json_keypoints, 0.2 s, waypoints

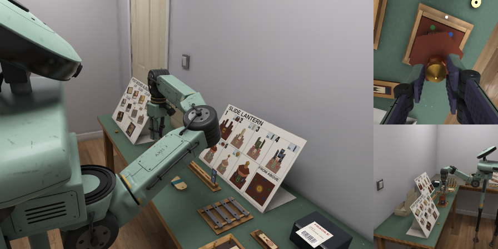R 543 437 982, 0 0 -100, -90 -43 0, 26. Base. Camera 224 -448 1438, 42 82 -39, 90 -43 6
{"arm": {"points": [543.2, 436.8, 1101.9, 563.8, 446.7, 981.9, 522.4, 427.0, 982.0]}, "base": [0.0, 0.0, 0.000]}

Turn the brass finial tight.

{"arm": {"points": [543.0, 436.5, 1102.0, 565.2, 450.0, 981.9, 520.6, 423.1, 982.0]}, "base": [-0.2, 0.7, 0.000]}
